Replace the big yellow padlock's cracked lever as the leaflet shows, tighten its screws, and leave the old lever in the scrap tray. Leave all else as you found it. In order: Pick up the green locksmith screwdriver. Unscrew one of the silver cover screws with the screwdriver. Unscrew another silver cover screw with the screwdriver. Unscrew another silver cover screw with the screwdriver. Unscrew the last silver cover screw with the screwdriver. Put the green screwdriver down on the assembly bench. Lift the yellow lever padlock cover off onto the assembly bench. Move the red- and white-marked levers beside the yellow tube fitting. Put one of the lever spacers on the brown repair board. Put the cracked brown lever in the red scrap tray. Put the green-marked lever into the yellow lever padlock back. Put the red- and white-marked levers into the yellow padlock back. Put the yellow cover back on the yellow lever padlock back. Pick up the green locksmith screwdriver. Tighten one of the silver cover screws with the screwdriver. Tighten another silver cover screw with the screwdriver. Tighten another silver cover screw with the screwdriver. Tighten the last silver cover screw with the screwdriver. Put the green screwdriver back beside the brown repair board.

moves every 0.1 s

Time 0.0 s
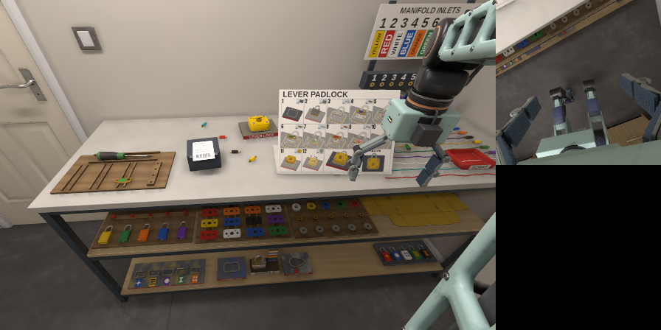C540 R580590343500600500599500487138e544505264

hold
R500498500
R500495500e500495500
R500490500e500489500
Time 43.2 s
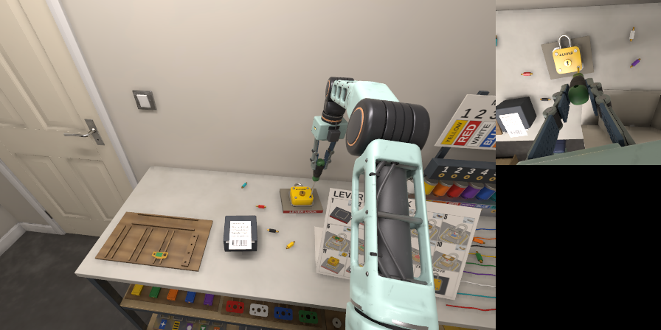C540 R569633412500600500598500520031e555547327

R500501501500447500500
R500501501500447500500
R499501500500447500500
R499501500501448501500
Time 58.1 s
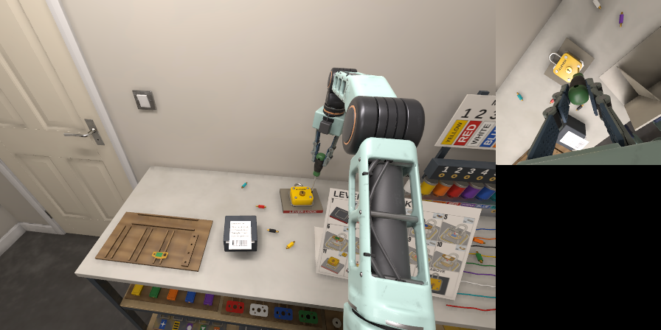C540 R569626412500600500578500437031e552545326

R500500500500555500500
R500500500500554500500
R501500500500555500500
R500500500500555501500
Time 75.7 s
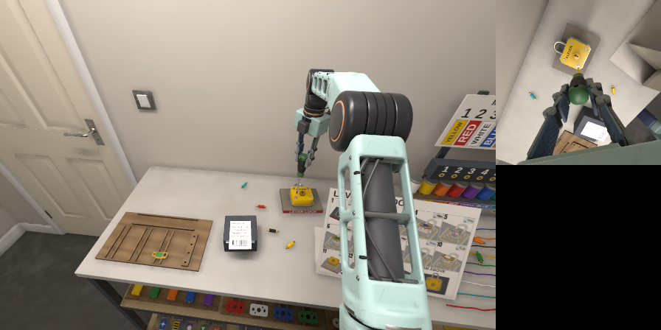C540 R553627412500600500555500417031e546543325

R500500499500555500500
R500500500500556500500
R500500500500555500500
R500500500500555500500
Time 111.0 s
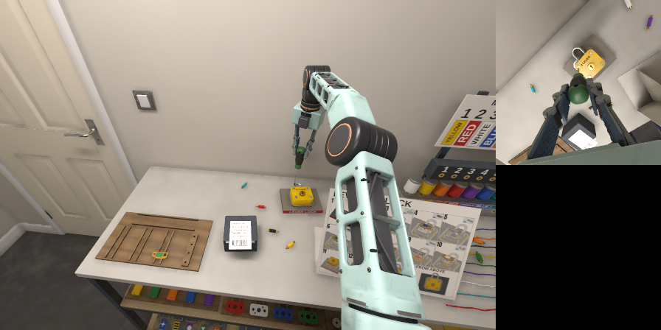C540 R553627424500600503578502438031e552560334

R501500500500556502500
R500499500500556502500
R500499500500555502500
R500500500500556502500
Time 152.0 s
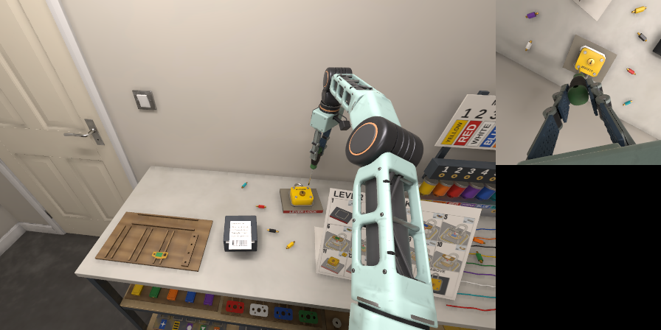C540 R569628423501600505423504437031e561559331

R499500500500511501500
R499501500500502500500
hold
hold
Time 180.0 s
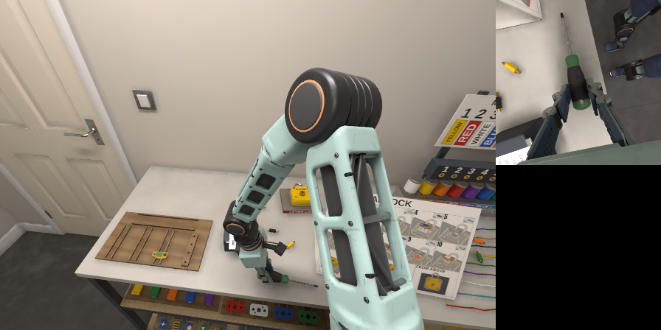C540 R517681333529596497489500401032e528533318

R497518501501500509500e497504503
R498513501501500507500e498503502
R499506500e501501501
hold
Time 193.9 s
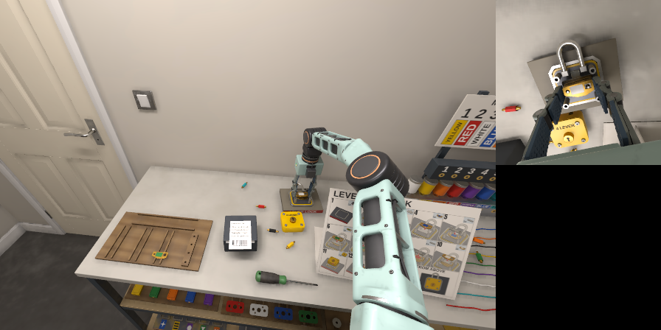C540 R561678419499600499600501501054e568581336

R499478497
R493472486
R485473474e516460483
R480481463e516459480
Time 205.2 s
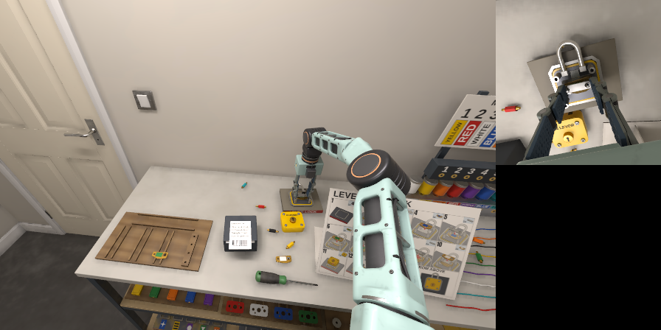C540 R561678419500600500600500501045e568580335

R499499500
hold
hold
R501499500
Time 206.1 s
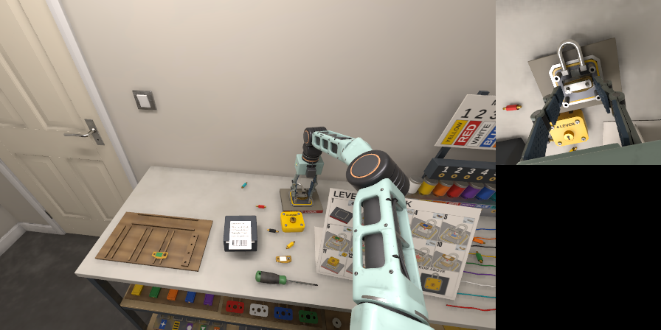C540 R561678419499600499600501501057e568580336

hold
hold
R500503500e503503498
R500505500
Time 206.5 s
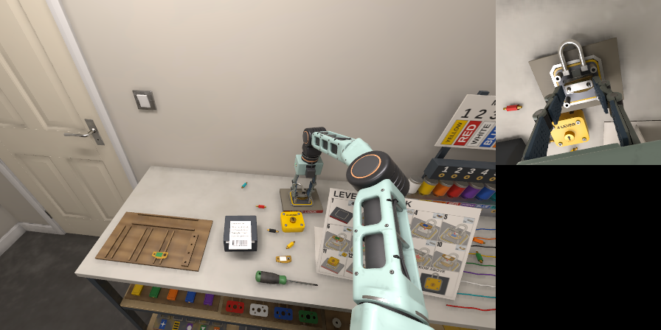C540 R561678419499600500600501501055e568581336

hold
R500502500
hold
R500501500
R500501500500500500492
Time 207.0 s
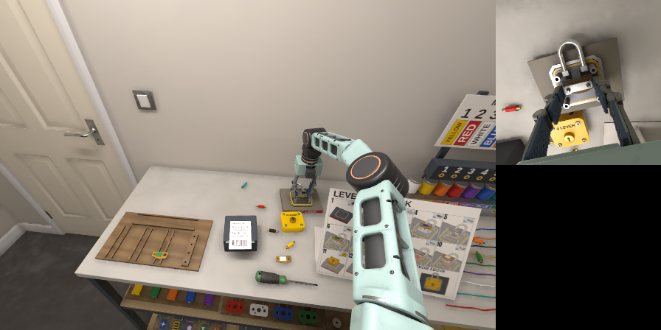C540 R561679419499600500600501501055e568582336

hold
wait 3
R499501500500500500495
hold
hold
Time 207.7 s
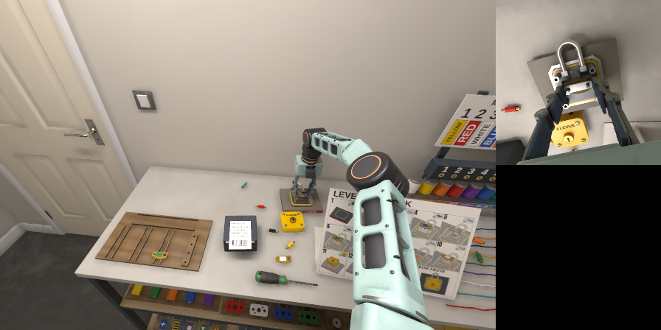C540 R561679419500600500600500501051e568581336

R498489500
R496477498
R484469493
R471471486
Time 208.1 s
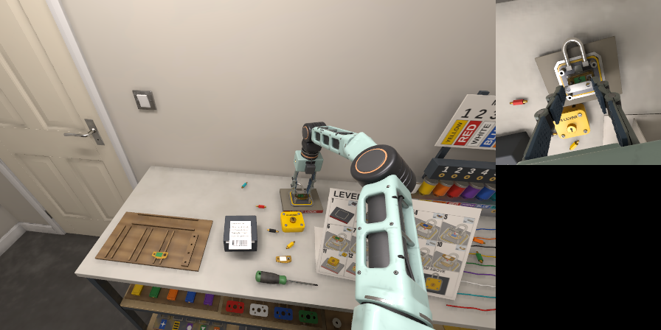C540 R558671417499600500600501501051e569575334

R460480480
R455491477499501500500e494476494
R451498476499502500500e491482496
R449500476
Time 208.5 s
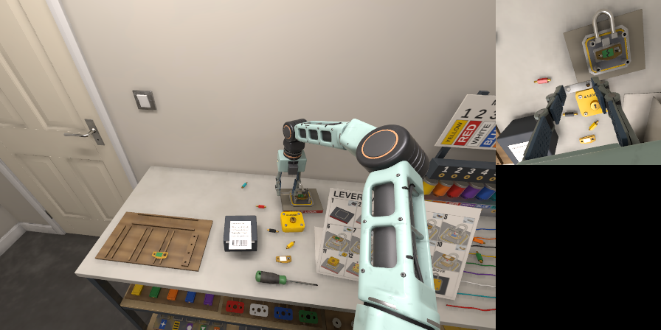C540 R542665409500600500600500500051e566562331

R450499476499501501500
R450499476500502501500
R450500476
R450500476499501500500e480492501
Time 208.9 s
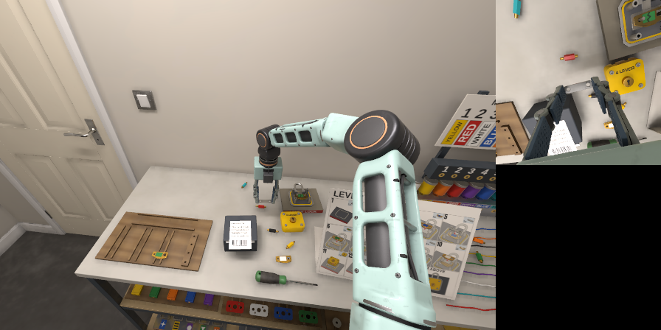C540 R517665398500600501600500497051e557555331

R451500476499501500500
R450501476499502501500
R450500476
R450499476500501500500
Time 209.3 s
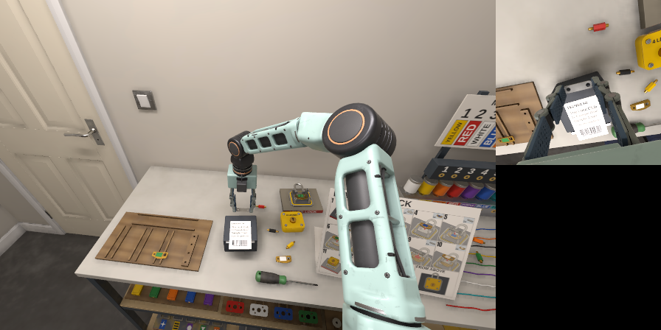C540 R495665387500600500600500495051e547552331

R451500477500501500500e472497500
R450500476e473501501
R450500476500502501500
R451500476
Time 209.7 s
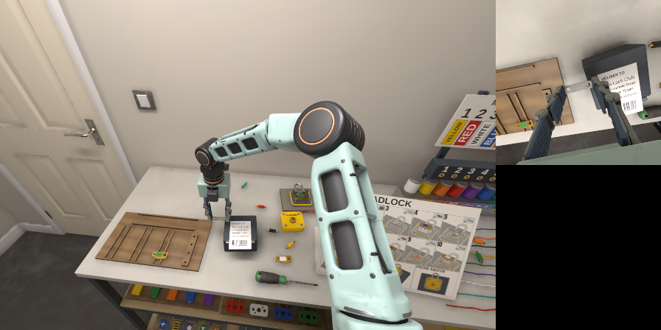C540 R473665377500600500600500493051e533552331

R451500476
R450500477500501500500
R451500477500502500500e467507497
R451500476e468508496
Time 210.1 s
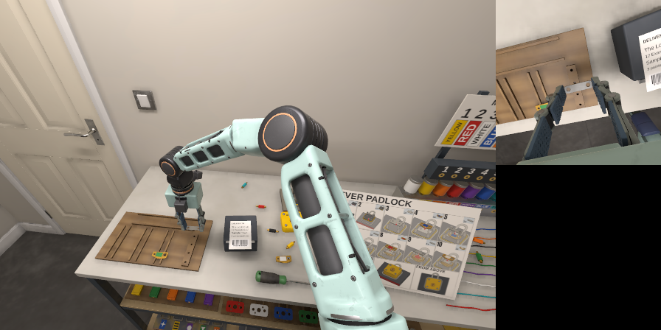C540 R451665367500600500600500491051e519553330

R450501476500501501500e465509494
R450504477500501501500e464512493
R456514479e466517494
R462523482500501501500e469521495
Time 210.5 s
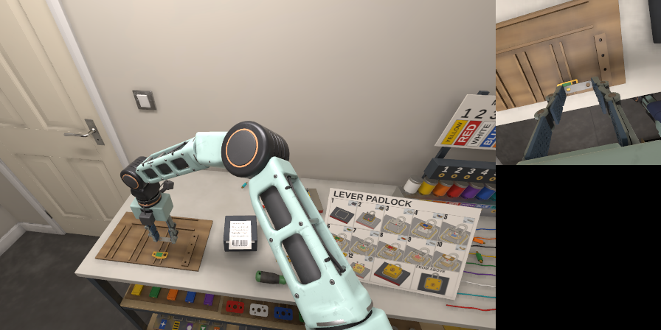C540 R430668357500600499599500490051e503559327

R477527489e479521499
R490525495e489516501
R498516499e495510502
Re500504502
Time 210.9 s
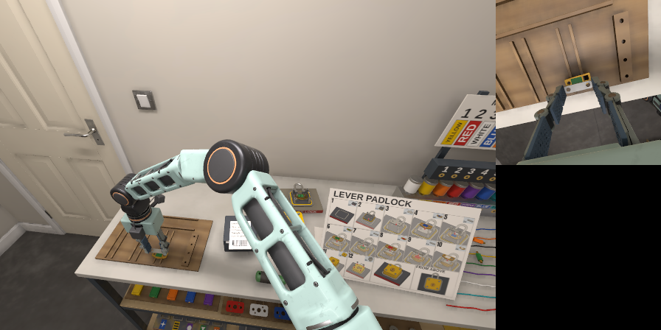C540 R424678354500600499599500489051e496566326

hold
hold
R500507501
R500514502
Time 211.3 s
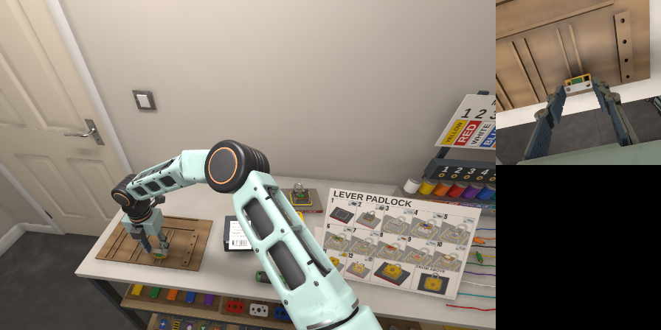C540 R423679354499600499599501489051e496567327

R500516502
R501513501
R500507500
R500502500
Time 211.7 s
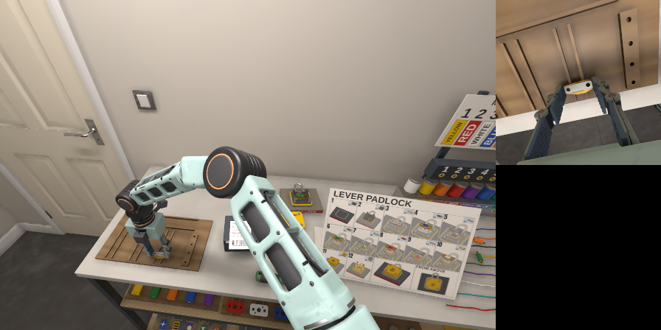C540 R424684355499600500599501489051e495570327

R500501500500501499500
hold
R500501500500500500500
hold
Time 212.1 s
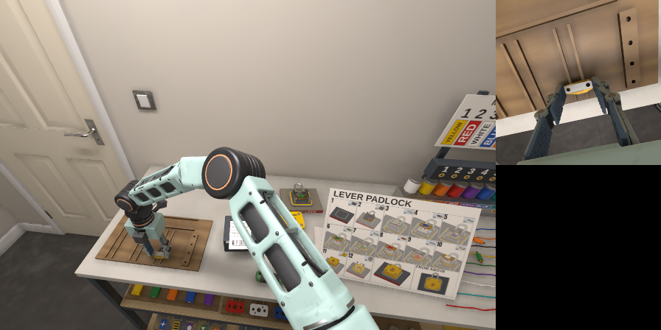C540 R424684355499600500599501488051e495570327

R500501500500500500513
hold
hold
hold
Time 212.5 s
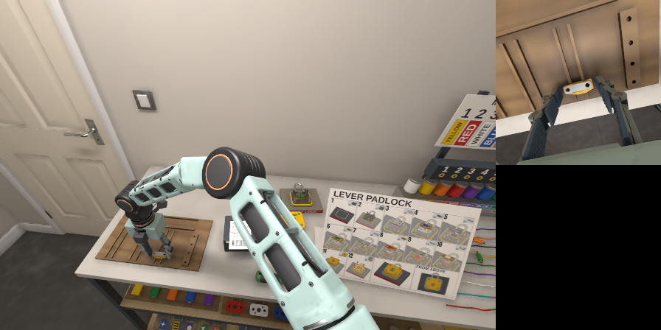C540 R424685354499600500599501488064e495571327

hold
hold
R501488500
R504475501
R512462506
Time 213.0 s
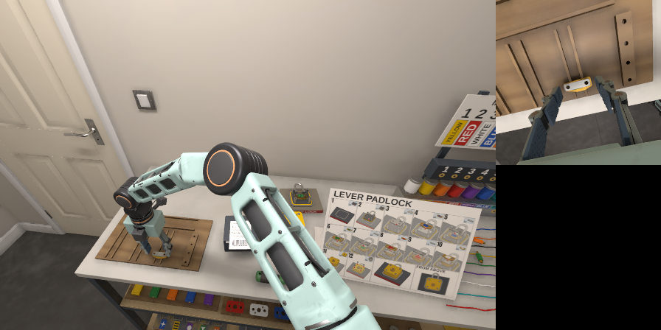C540 R424679355499600500599501488064e497567327

R521460510
R533467516500499500500e532476505
R544481520
R549492523499499499500
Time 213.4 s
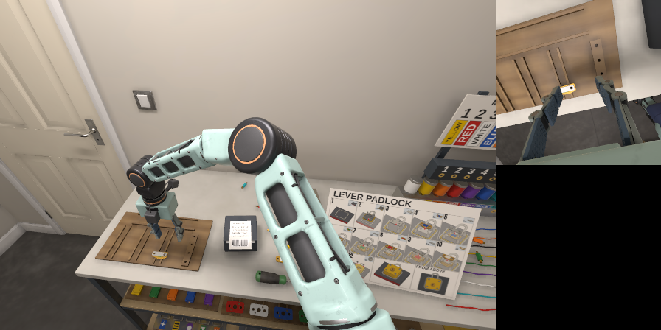C540 R438666361499600501599501489064e510555328

R549498524499498499500
R549500524
R551500524500499500500e536495505
R550500523500499500500e536498505
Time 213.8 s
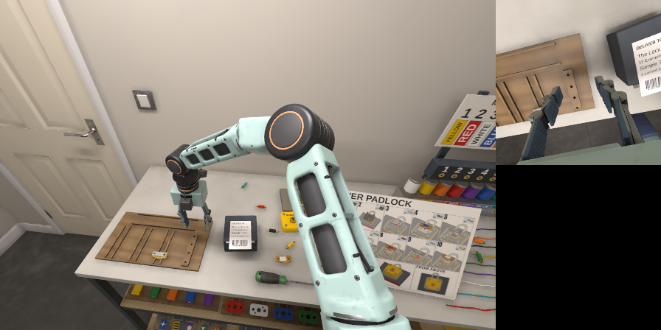C540 R460665371499600500600501491064e525552330

R550500523500498499500
R549500523
R549500524500499500500
R551500525500499500500
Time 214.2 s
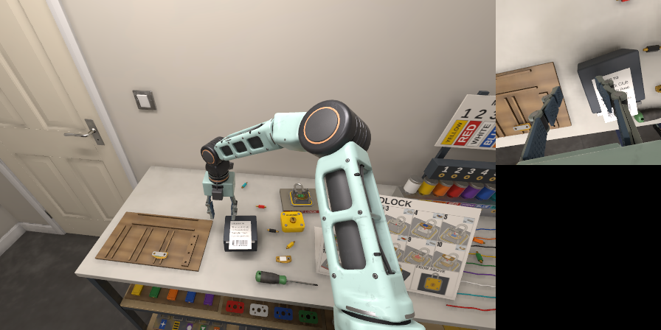C540 R482665382499600500600501493064e539551331

R550500524500498500500e530505501
R550501523e529507501
R550501524500499499500e527508500
R551500524500499499500
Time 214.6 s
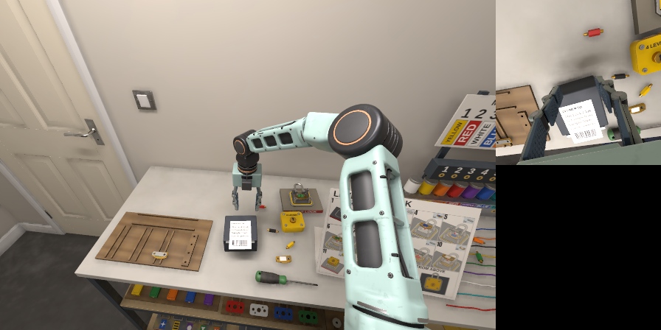C540 R504665392499600500600501496064e552554331

R549500523500498500500
R550500523
R551500524500499499503
R550500525500498499500
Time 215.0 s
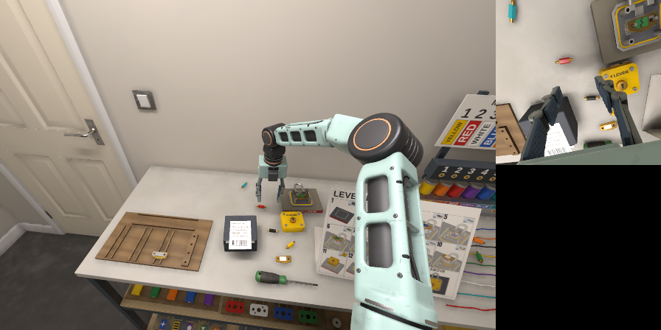C540 R526665402499600499600501498064e561558331

R550500524e519518501
R549500523501499500500
R550500524501499500500
R548501524
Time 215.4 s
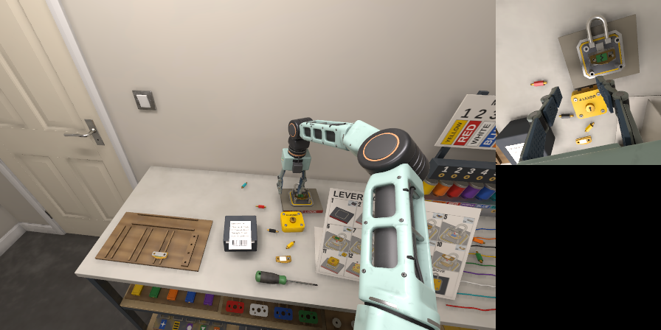C540 R548665412499600499600501500067e568567332

R545504522501499499500
R530513514501498499500
R512521506
R502516502
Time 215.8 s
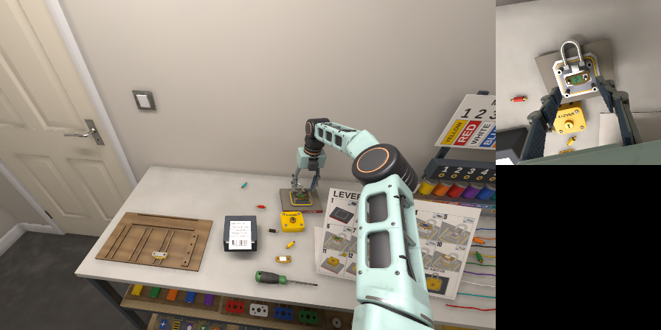C540 R561670418499600499600501502067e569576334

hold
hold
hold
R499509501500501500500
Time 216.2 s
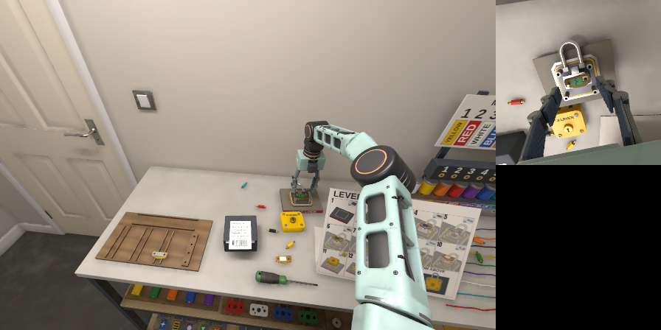C540 R562672418500600500600500502067e569577335

R498517501500502500500
R498519500
R499516500
R500509500
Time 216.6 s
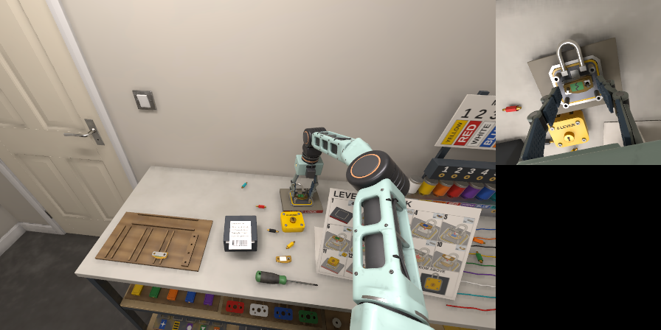C540 R561679419500600500600500500067e568581336

hold
hold
hold
R500500500500500500481
hold
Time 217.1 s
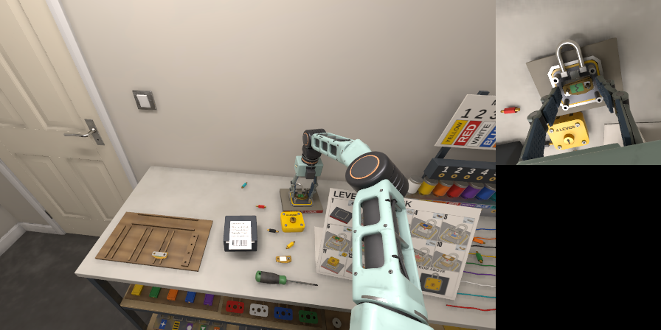C540 R561680419500600500600500500065e568581336

hold
hold
hold
hold
hold
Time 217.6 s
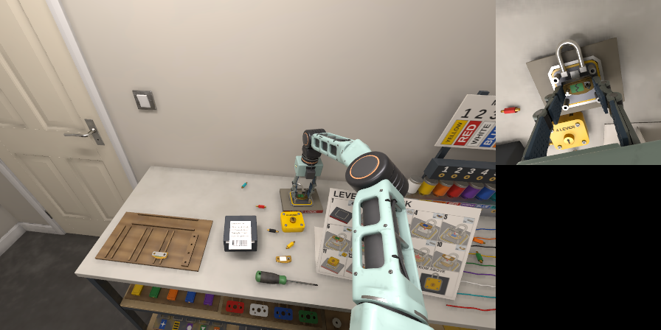C540 R561680419500600500600500500054e568581336

hold
R500489500
R498477497e506486496
R492469486e512470489
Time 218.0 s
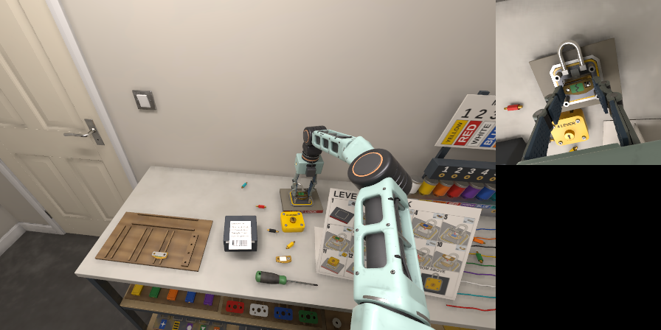C540 R561675418500600500600500500054e569578335

R485470472
R481478461
R478489454
R478497451
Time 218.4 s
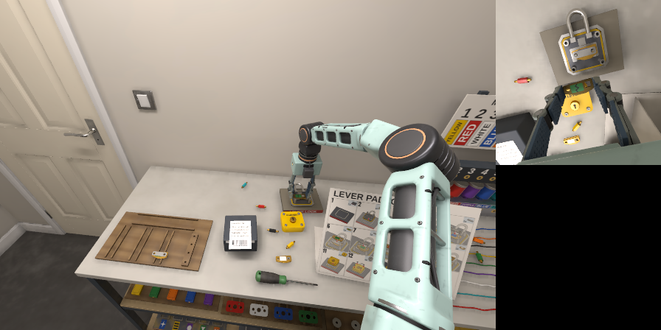C540 R553665403500600501600500501054e575558326

R479499450e507470480
R481500450e506473481
R483500449e502473481
R486500448e500474480
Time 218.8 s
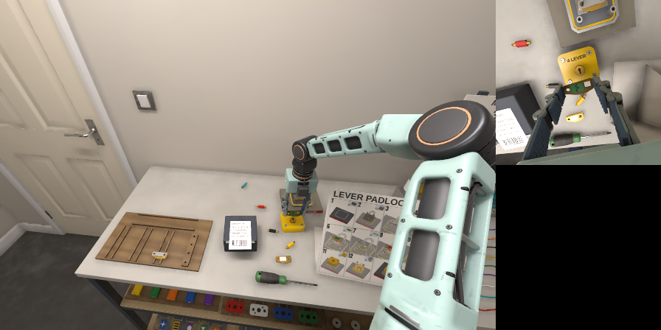C540 R545665384500600501600500501054e577545316

R489500446e499474478
R494500446e499475477
R498500446e499477477
R503500447e499478475
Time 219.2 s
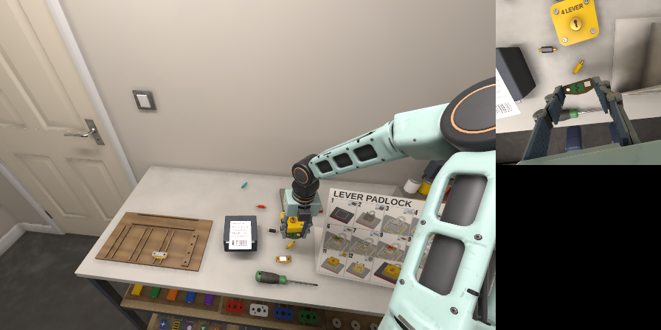C540 R541665357500600501600500501054e576532306

R510500449e500480474
R521500453e505483472
R532500460e510486470
R542500470e516492470
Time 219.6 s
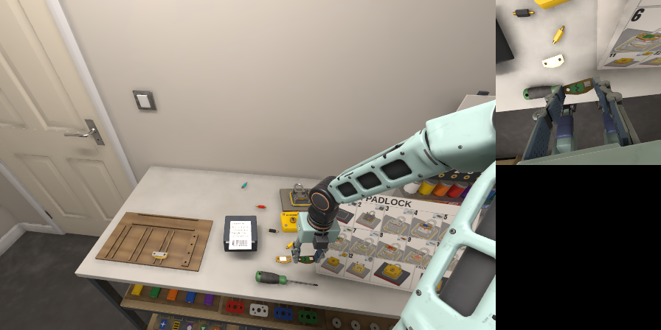C540 R549665337499600501600501501054e577524293

R549500479e520497472
R551500486e522502475
R553501490e522504476
R553500492e522506476
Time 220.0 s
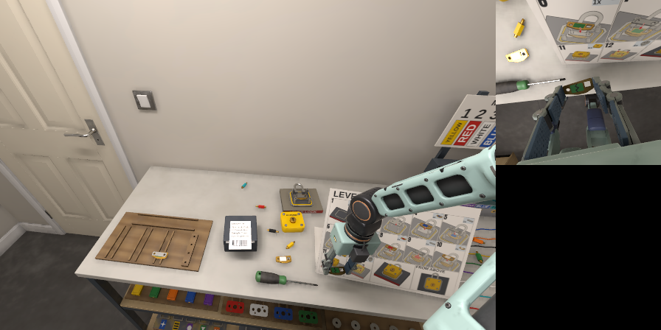C540 R571666330499600500600501501054e587524281

R554500493e521507477
R554500492e519508478
R553500492e519509478
R553499492e518510479
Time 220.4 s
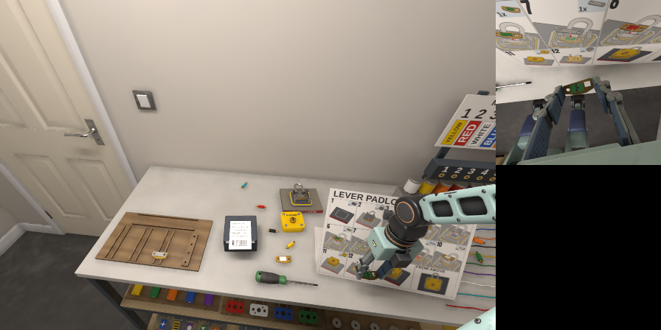C540 R594665326499600500600501501054e597528270

R554500492e517512481
R553500493e517513483
R553500493e516514484
R553500493e516515486
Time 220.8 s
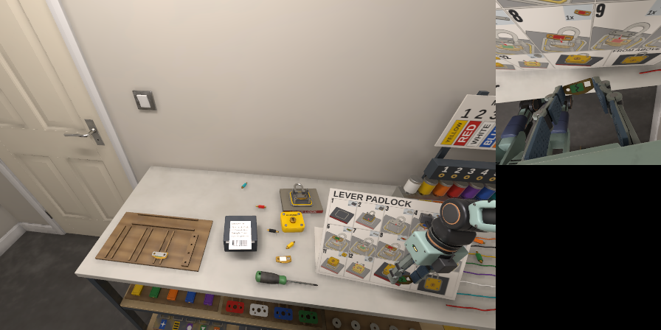C540 R618665323499600500600501501054e605534262

R554500492e516517487
R553500493500501499500e515518489
R553500495e515519492
R554499497500502499500e515521496
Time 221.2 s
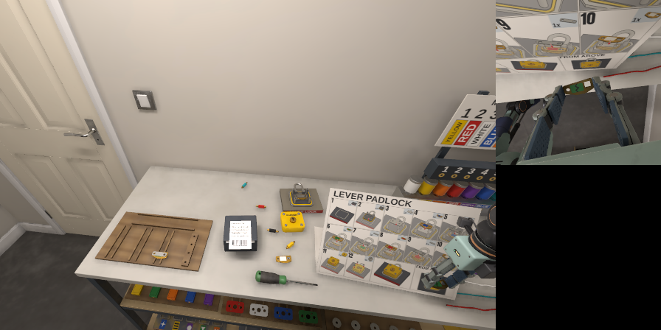C540 R641665319499600500600501500054e612542256

R555500498e515523499
R555500500500503499500e514525503
R553500502500504498500e513526508
R553500504500505498500
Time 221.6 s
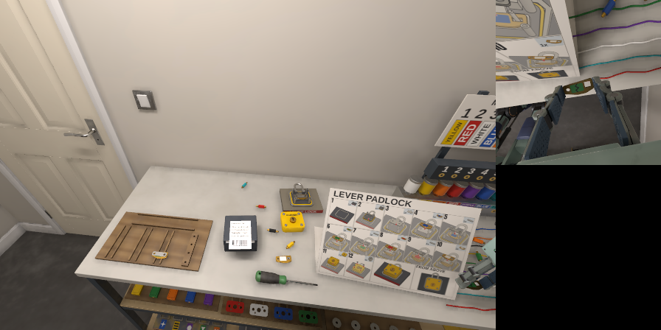C540 R665665319499600500600501495054e619554258

R551500505500505499500
R543500504500504499500
R532500504
R517500503500501498500
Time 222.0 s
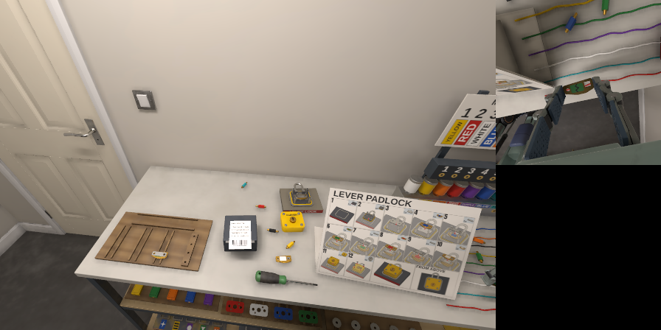C540 R683665320498600500599502490054e623566265

hold
hold
R500499500
hold
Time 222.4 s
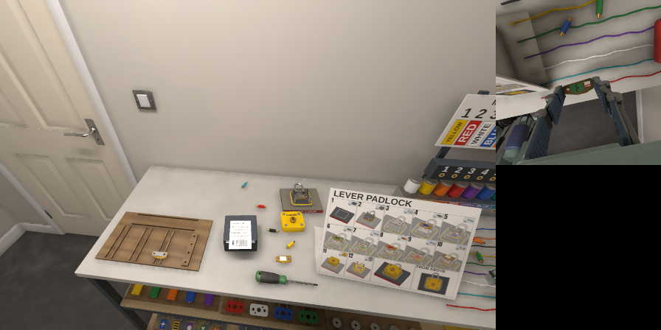C540 R685665320500600499599500489054e623567266

B500498500
B500494500
B500489500
B500485500
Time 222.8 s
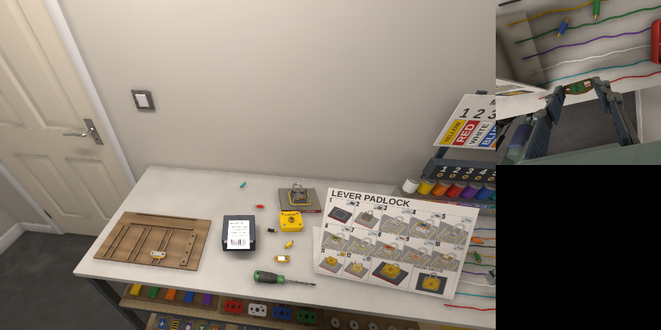C540 R685665321500600499599500489054e624566266

B500481500
B500477500
B499473500
B499471501
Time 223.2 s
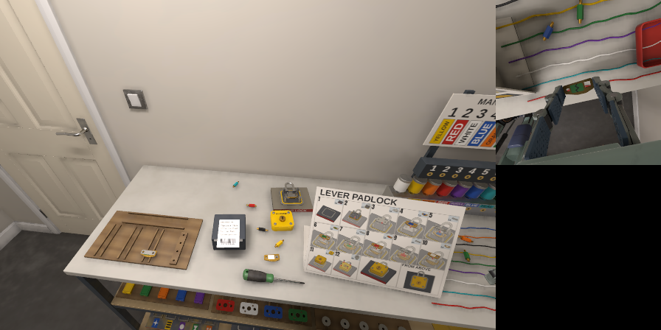C540 R685665320500600499599500489054e623567266

B500468501
B500467500
B500464500
B499463500
